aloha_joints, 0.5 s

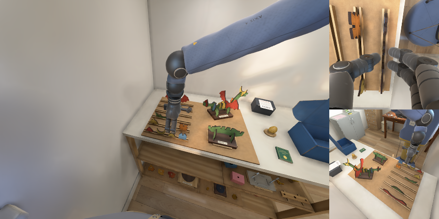R joints 122 9 -111 121 -60 20 21, 546 103 103, -2 0 -100, -100 -1 2, 14, tips 0 -19 176, 15 18 178, -15 18 178. Torso joints 575. Base. Camera 138 22 580, 73 23 -64, 29 -96 0
[2.128, 0.161, -1.945, 2.117, -1.045, 0.346, 0.363, 0.09, 0.000, -0.019, 0.176, 0.015, 0.018, 0.178, -0.015, 0.018, 0.178, 0.575, 0.000, 0.000, 0.000]

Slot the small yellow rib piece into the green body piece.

[2.091, 0.152, -1.964, 2.117, -1.039, 0.300, 0.362, 0.13, 0.000, -0.022, 0.176, 0.015, 0.021, 0.178, -0.015, 0.021, 0.178, 0.575, 0.000, 0.000, 0.000]
